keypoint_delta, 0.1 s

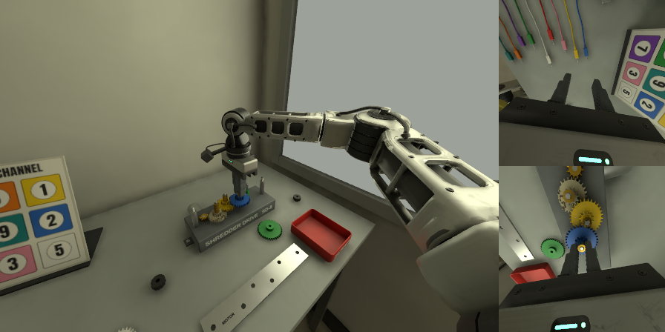R -30 304 415, 0 100 0, -61 0 79, 14. L -479 230 56, -1 100 -1, -24 0 97, 40. Base. Camera 412, 0 47 88, 100 0 0

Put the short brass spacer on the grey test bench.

R506476502493499511509499489 L500500500 B500500500
